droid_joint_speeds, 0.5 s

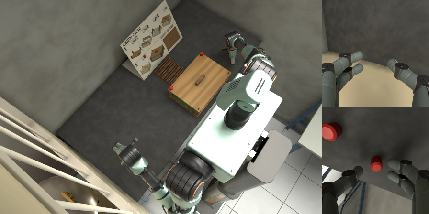R joints 5 43 40 39 -64 25, 277 -659 838, -17 -12 -98, 56 -83 0, 40, tips 0 -29 145, 12 28 146, -12 28 147. L joints -15 11 133 12 -95 9, 400 248 1067, 38 -5 -92, -93 -2 -38, 40, tips 0 29 145, 12 -28 147, -12 -28 147. Torso joints 926. Base. Camera 53 354 2368, 24 -29 -93, -80 -60 -2

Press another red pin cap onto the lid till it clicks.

[0.13, -0.06, -0.22, -0.06, 0.10, -0.09, 0.68, 0.000, 0.000, 0.000, 0.000, 0.000, 0.000, 0.000, 0.000, 0.000, 0.00, 0.00, 0.00, 0.00, 0.00, 0.00, 0.69, 0.000, 0.000, 0.000, 0.000, 0.000, 0.000, 0.000, 0.000, 0.000, 0.000, 0.000, 0.000, 0.000]
